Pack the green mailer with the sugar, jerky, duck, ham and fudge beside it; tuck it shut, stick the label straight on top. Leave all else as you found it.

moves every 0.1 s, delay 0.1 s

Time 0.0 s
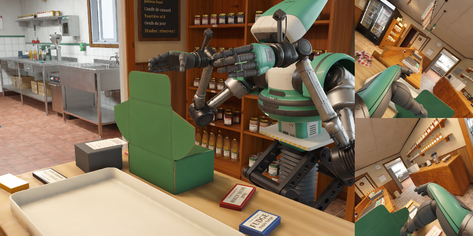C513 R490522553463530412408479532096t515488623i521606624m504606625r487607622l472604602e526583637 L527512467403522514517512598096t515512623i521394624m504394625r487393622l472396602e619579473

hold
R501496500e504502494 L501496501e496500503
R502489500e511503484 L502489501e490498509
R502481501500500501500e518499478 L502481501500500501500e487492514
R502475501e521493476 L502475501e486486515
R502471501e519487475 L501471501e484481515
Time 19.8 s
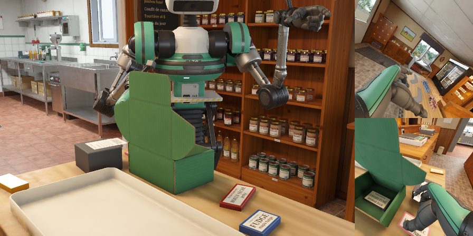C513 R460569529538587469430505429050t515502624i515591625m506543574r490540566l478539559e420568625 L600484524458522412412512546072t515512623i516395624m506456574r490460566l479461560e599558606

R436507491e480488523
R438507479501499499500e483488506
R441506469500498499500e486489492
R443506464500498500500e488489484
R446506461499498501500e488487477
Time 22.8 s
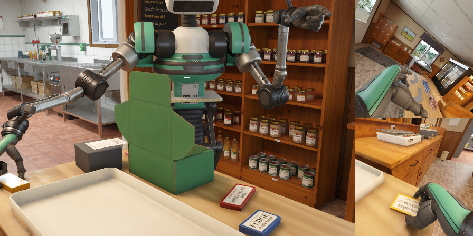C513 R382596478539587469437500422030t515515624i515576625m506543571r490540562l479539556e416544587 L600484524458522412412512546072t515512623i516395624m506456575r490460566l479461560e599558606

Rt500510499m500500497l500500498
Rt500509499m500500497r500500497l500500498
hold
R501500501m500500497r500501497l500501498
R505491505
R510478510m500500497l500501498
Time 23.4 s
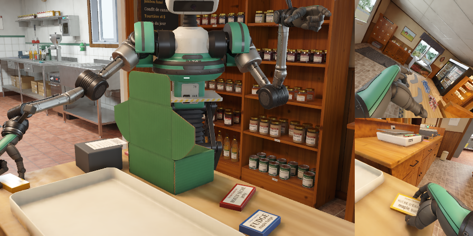C513 R382596478539587469437500422029t515516624i515576626m506543566r490541558l479540553e415545589 L600484524458522412412512546072t515512623i516395624m506456574r490460566l479461560e599558606

R519469519m500501498r499501499
R529468529500500499500
R538471536
R543473540501500499500m500501499r500501499l500501499
R546476542501501499500
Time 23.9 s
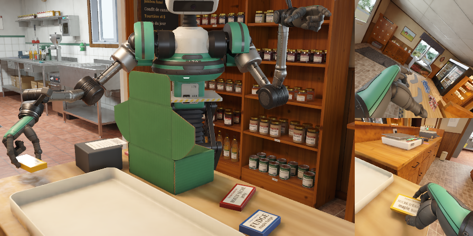C513 R396582491538587469437500423030t514516624i515576626m506544563r490542557l478541551e408554611 L600484524458522412412512546072t515512623i516395624m506456574r490460566l479461560e599558606

R548479543
R549483543
R551486542501501500500
R553489540501502501500
R555492538500502502500
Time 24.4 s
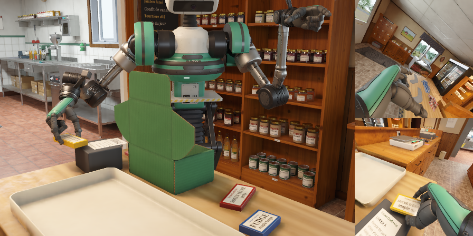C513 R421573514537587468434500424030t514516624i515576626m506545562r490542556l478542551e410560629 L600484524458522412412512546072t515512623i516395624m506456574r490460566l479461560e599558606

R558493534500502502500
R562493527500502503500
R564492516499503503500
R566491503497504504500
R564491488497505504500
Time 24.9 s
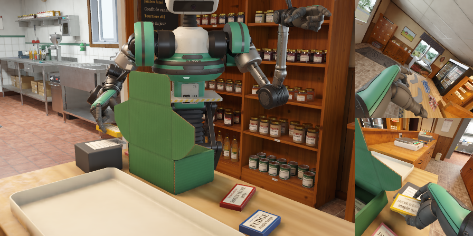C513 R452570527530589465430495428030t514516624i515576626m506545562r490542556l478542551e418567627 L600484524458522412412512545072t515512623i516395624m506456574r490460566l479461560e599558606

R560491474497506504500
R556492463497506505500e544504440
R553493457497506506500e547497442
R549495454497506506500e549492448
R545498453498506506500e550487454
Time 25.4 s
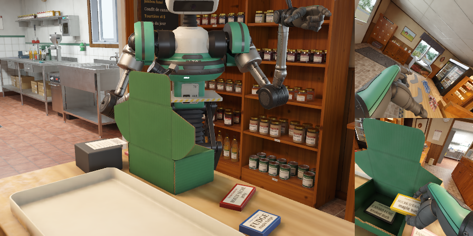C513 R481566511517589457423485437030t514516624i515576626m506545562r490542556l478542551e441568598 L600484524458522412412512545072t515512623i516395624m506456574r490460566l479461560e599558606

R538502458498506505500e544485464
R528506468499505504500
R516508481
R505505492
R500502499499500500500t502509499r500501500
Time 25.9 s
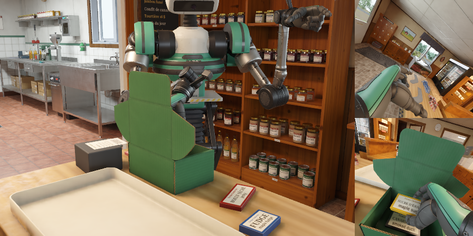C513 R496568494507589455420478444030t514516624i515576626m506545562r490542556l478542551e456563586 L600485524458522412412512545072t515512623i516395624m506456574r490460566l479461560e599558606

hold
hold
hold
R498511500503499497500
R496524500505497495500e490504505
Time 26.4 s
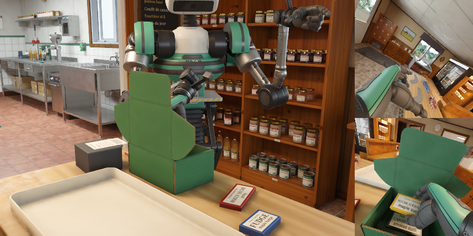C513 R496569494507589454420478444030t515516624i515576626m506545562r490543556l478542550e456563587 L600484524458522412412512546072t515512623i516395624m506456574r490460566l479461560e599558606

R495535500506496493500e486505508
R495538500506496492500
R496534500506496492500
R497529501505497493500
R498521501504498495500
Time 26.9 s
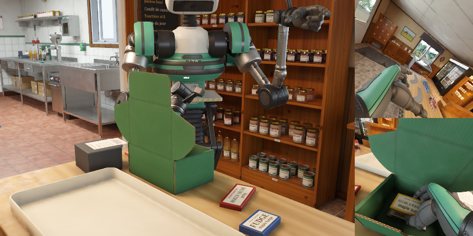C513 R494586494521591465422494438030t515516624i515576626m506545562r490543556l478542550e451566592 L600484524458522412412512546072t515512623i516395624m506456574r490460566l479461560e599558606

R498515500503498497500
R499508500502499498500
hold
hold
hold
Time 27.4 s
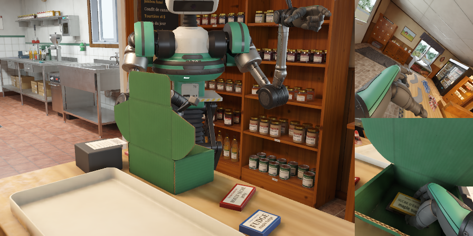C513 R494592494526591469423500436030t516516624i515576626m506545562r490543556l478542550e451567593 L600484524458522412412512546072t515512623i516395624m506456574r490460566l479461560e599558606

hold
Rt500507500i501493499
Rt500502500i500498500
Rt500499500i500501500
Rt500499500i500502500
Rt500498500i500502500
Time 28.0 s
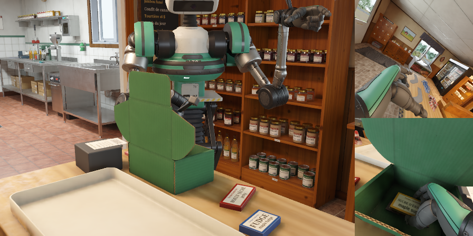C513 R494592494526591469423500436032t515514624i515578626m506545562r490543556l478542550e451567593 L600484524458522412412512546072t515512623i516395624m506456574r490460566l479461560e599558606

Rt500498500i500502500
Rt500495500i500506500m500499502r500499501l500499501
Rt500497500i500505500m500499506r500500503l501497503
Rr500499504l500499504
Rm500500506r500497504l501498504
R500498500m500500506r500498506l501499505
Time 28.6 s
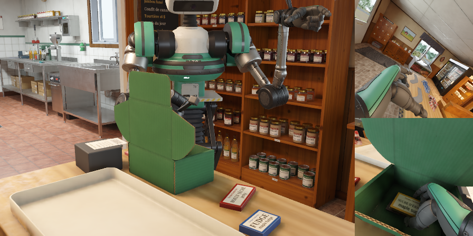C513 R494592494526591469423500436039t515510624i515584626m506544569r490541560l478540554e451567593 L600484524458522412412512546072t515512623i516395624m506456574r490460566l479461560e599558606

R499486501500499501500l501499504
R499471503500497501500m500500504r500500504l500500503
R497457510499492505500e487494494
R495450520498486509500r500500502l500500501e477493496
R494452532497479512500
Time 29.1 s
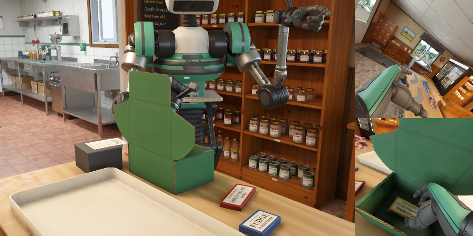C513 R493576498523593470431494428039t515510624i515584626m506544574r490540565l478539559e446565591 L600485524458522412412512546072t515512623i516395624m506456574r490460566l479461560e599558606

R495459539495476513500
R497471537494479512500
R500481529495484509500
R501491516497491505500
hold
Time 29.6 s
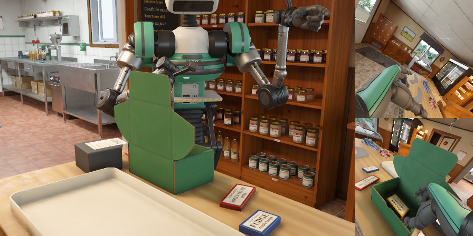C513 R491562514516593468459477412039t515510624i515584626m506544574r490540566l479539559e433564596 L600484524458522412412512546072t515512623i516395624m506456574r490460566l479461560e599558606

R500500500
R500500500
hold
B501504495
B503510486
B505519476
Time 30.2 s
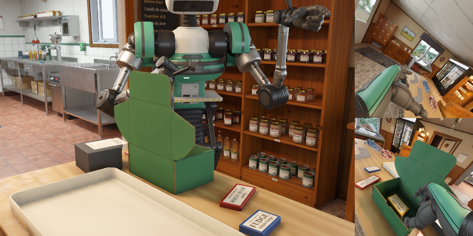C513 R490562514516593468458477412039t515510624i515584626m506544574r490540566l479539559e433564597 L599484524457522413412512546072t515512623i516395624m506456574r490460566l479461560e600558605

B507526466
B510533457
B512539448
B514546441
B516551433
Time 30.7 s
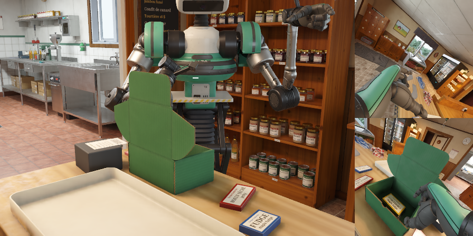C513 R488562516511593466446477419039t515510624i515584626m506544574r490540566l479539559e445564607 L597484509445522420420512559072t515512623i516395624m506456574r490460566l479461560e610558588

B518555427
B520558422
B521561419
B522562417
B521563416
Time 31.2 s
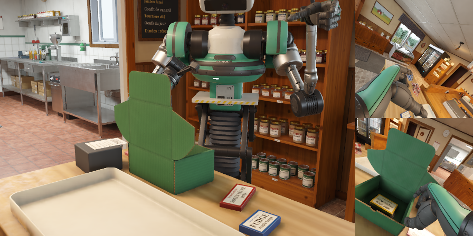C513 R484562520501593464426476437039t515510624i515584626m506544574r490540566l479539559e467564619 L587484483425522438439512578072t515512623i516395624m506456574r490460566l479461560e621558554

B521563416
B521562417
B521560420
B519557424
B517554429
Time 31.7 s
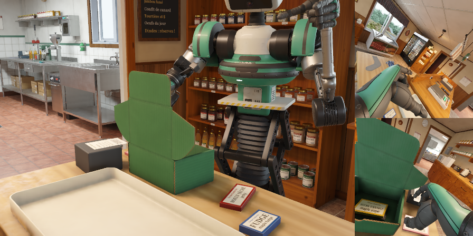C513 R481562525490593465411476462039t515510624i515584626m506544574r490540566l479539559e494564625 L569484460410522463465512593072t515512623i516395624m506456574r490460566l479461560e622558518

B516549435
B514543442
B511537451
B509531460
B507524469
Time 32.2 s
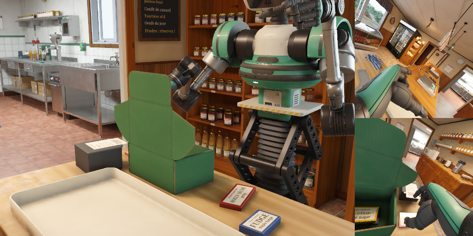C513 R479562529483593468405477482039t515510624i515584626m506544574r490540566l479539559e512564625 L551485446404522483485512598072t515512623i516395624m506456574r490460566l479461560e616558494

B505516478
B502508489
hold
hold
hold
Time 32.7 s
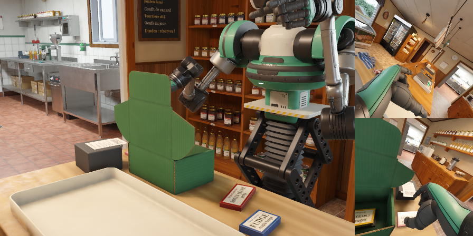C513 R479562530481593469404477487039t515510624i515584626m506544574r490540566l479539559e516564624 L546485444403522488491512599072t515512623i516395624m506456574r490460566l479461560e614558490

hold
hold
R497510506498493496500t500496500i500504500
R492521515496486492500t500490500i500510500
R487532523494478488500t500490500i500510500
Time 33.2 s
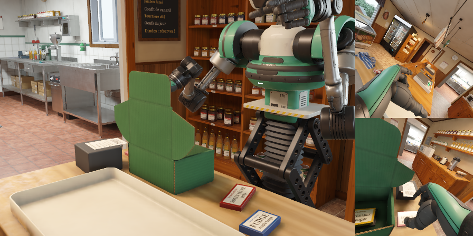C513 R478565532487593467404480481042t515508624i515586626m506544574r490540566l479539559e517564631 L547485444403522488491512599072t515512623i516395624m506456574r490460566l479461560e614558490

R482538524493474486500
R473541515494474485500
R466539504496477486500
R472534498498485491500
R485528498499493496500
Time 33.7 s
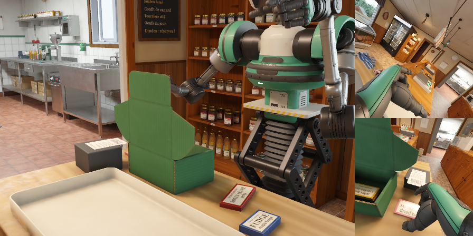C513 R467584538524589462417498444054t515500624i515594626m506544574r490540566l479539559e514557644 L546484445403522488491512599072t515512623i516395624m506456574r490460566l479461560e615558490

R496517499
hold
hold
R500500500
R500502499t500503500i500499500
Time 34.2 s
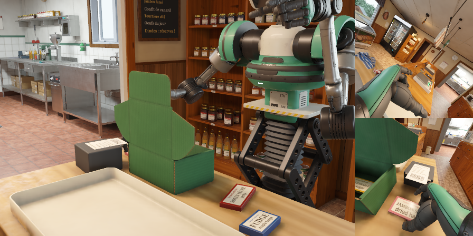C513 R465590538527588462419499441054t515500624i515594626m506544574r490540566l479539559e514558644 L546484444403522488491512599072t515512623i516395624m506456574r490460566l479461560e614558490

R502509499t500508500i500493500
R504515499500501499500t500512500i500490500
R503515500t500512500i500490500
R501510500t500511500i500490500
R500505500t500508500i500490500
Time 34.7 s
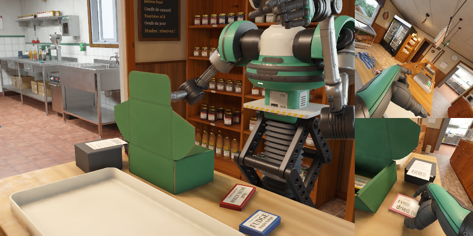C513 R466595538528588462419500442037t515512624i515584626m506544574r490540566l479539559e516560643 L546484444403522488491512599072t515512623i516395624m506456574r490460566l479461560e614558490

R500502500t500502500i500497500m500500499r500500499
Rt500506499i500494499m500500497r500500497l501501498
Rt500507499
Rt500509499i500492499m500500497r500500497l501501497
Rt500509499i501491499m500500497r500500497
Rt500509499m500500497r500500497l500500498
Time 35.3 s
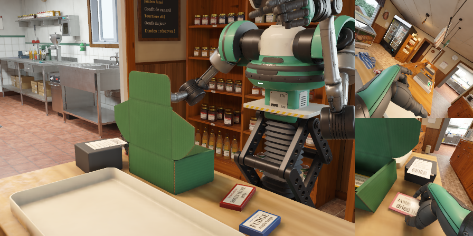C513 R466596538528588462419500442033t515514624i515581625m506544571r490540563l479540556e516560643 L546484444403522488491512599072t515512623i516395624m506456574r490460566l479461560e614558490

Rm500500497r500500497l500500498
Rm500500497r500500497l500500498
hold
R500498500m500500497r500501497l500501498
R500487500
R500472498499499500500m500500497l500501498
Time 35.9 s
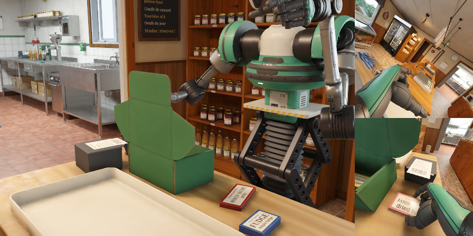C513 R466595538528588462419501442033t515515624i516581625m506544566r490541558l479541553e516560643 L546484444403522488491512599072t515512623i516395624m506456574r490460566l479461560e614558490

R500455495497497500500
R501446491496496500500m500501498r499501499l500501499
R508446482496496501500
R516453471497498503500
R525468460497500505500r500502499
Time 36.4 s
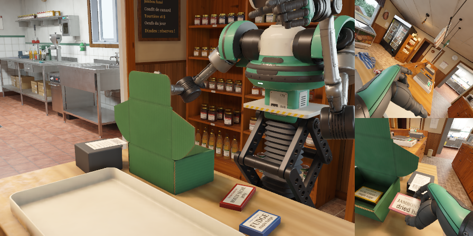C513 R468572532529586459422496438033t515515624i516581625m506545563r490542556l478542551e510556639 L546484444403522488491512599072t515512623i516395624m506456574r490460566l479461560e614558490

R532481453498501506500
R537491450499502508500
R537495450499503509500
R537500452499503509500
R534503455499503508500
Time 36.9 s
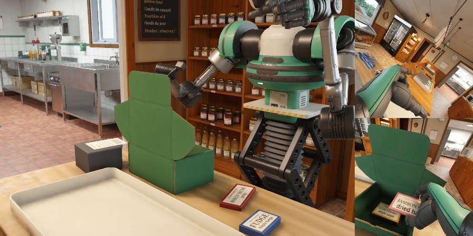C513 R485565508516588456421485441033t515515624i516581625m506545563r490543556l478542551e513561618 L546484444403522488490512599072t515512623i516395624m506456574r490460566l479461560e614558490

R526508466499503506500
R517510478499502504500
R508509490
hold
hold
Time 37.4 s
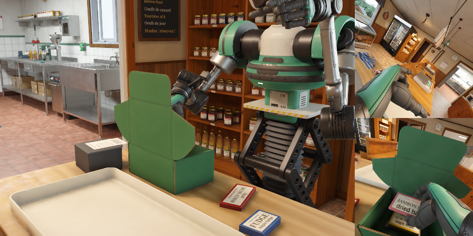C513 R494569494507589455420478444033t515515624i516581625m506545563r490543556l478542551e517563609 L546484444403522488491512599072t515512623i516395624m506456574r490460566l479461560e614558490

hold
hold
Rt502509499
R499507500502499498500e497497501
R498521500505497495500e496497500
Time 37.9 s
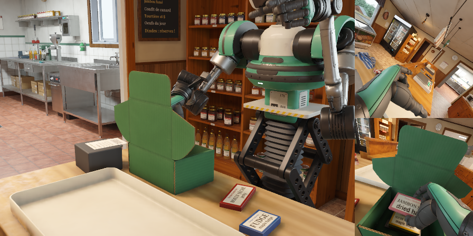C513 R494570494509589455420479443033t516515624i516581625m506545563r490543556l478542551e517563610 L546484444403522488491512599072t515512623i516395624m506456574r490460566l479461560e614558490

R497533500507496492500e497498499
R497539500508495490500
R498533499507495491500
R499525499505496494500
R500515500503498496500
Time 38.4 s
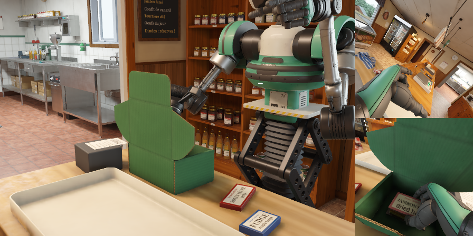C513 R494586494525591468424498435033t516515624i516581625m506545563r490543556l478542551e516562608 L546484444403522488491512599072t515512623i516395624m506456574r490460566l479461560e614558490

hold
hold
R500500500
hold
Rt500505500i500496500 L500505500499504497500t500495501i500505501
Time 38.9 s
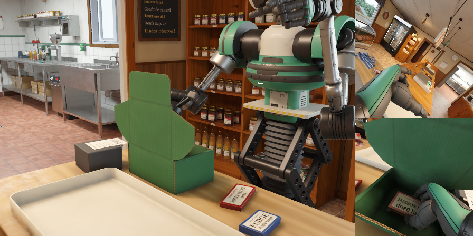C513 R494588495526591469424500435033t516515624i516581625m506545563r490543556l478542551e516562608 L546484444403522488491512599072t515512623i516395624m506456574r490460566l479461560e614558490

Rt499500500i500500501 L499514501497510492500t500489501i500511501
R499492501500500501500t500499500i500501500 L498525501495517487500t500492501i500508501
R498477503500501502500t500498500i500501500 L496534501492523482500t500494500i500506500
R492462511499501506500t500498500i500502500 L496540502490527480500t500496501i500505501
R484453522498502512500t500493500i500506500m500499505r500500503l500500502 L496541503488528479500t500488501i500513501m500500497r500499498l500500498
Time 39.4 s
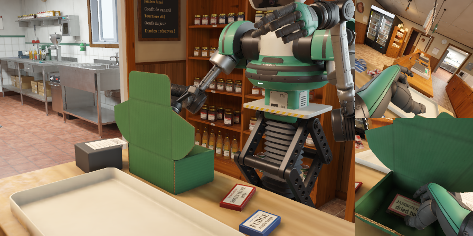C513 R492580496523592468423496436036t516513624i515583626m506545563r490543556l478542551e514561609 L545499446412545514526521594055t515502624i516406625m506456574r490460566l479461560e624559487

R477451533496503517500i500504500m500499506r500498506l501498505 L495542505486529480500t500499500i499500500m500501500r500499500l500500499
R474454539494503520500t500495500m500500506r500496505l501497505 L494542506485529480500r500500501
R471457542493503522500t499498500m500500506r500498505l501498505 L494543506484528481500m500500501l500500501
R470459543493502523500m500500505r500501503l500500503e491488548 L494543505482527482500
R471461543493501523500m500499504r500501503l500500502e493485551 L494544506481527483500
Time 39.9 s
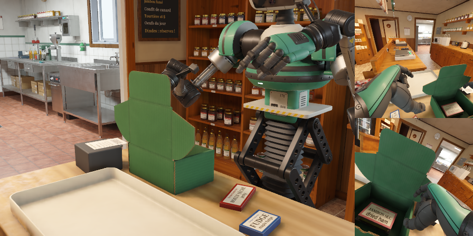C513 R477556516487590458428462442044t515506624i515587626m506544572r490541563l479539557e508557628 L543523449447578533575524561054t515500624i515406625m506457574r490460566l478461560e632554482

R470461544492501523500r500500502l500500502e498483553 L493544507480527485500
R470462544491500523500m500500501r500499502e503481554 L494545508478527486500
R470463544491499523500m500500501e506477554 L494546509477526488500
R474468538493498520500 L495547510475526490500
R480475529494498516500 L495548510474526491500
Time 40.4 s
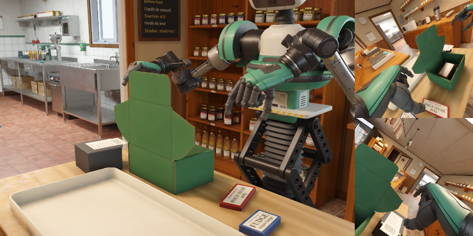C513 R461536537454571446450429449044t515506624i515587626m506544574r490541566l479539559e509546655 L541548453481597514598517510054t515500624i515406625m506456574r490460566l478461560e633552481

R487484518496499510500 L496550510474525494500
R494493507 L496553510473525496500
L497555511473524499500
R500500500 L497557511474522502500
L498554509479518503500
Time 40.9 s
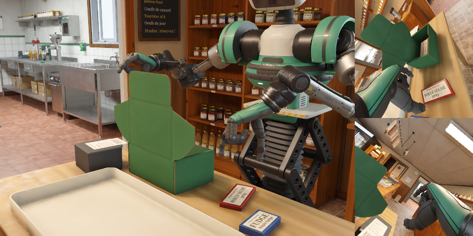C513 R458532541449565443457424451044t515506624i515587626m506543574r490541566l479539559e511543660 L539576456485595472593504463054t515500624i515406625m506456574r490460566l478461560e641557485

L499543506487511502500
L500527502494505501500
L500512500
hold
hold
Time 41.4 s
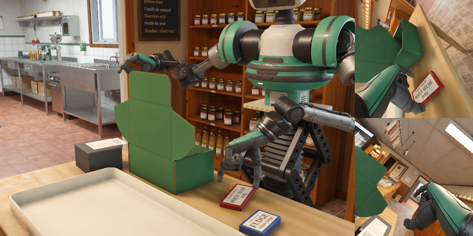C513 R458532542449565443457424451044t515506624i515587626m506543574r490541566l479539559e511543660 L539588457481591462589500454054t515500624i515406625m506456574r490460566l478461560e645559489

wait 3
L500499501
hold
hold
R500499501 L500499500
hold
Lt499497500i500503500
L501501498t499495500i500505500e499502503
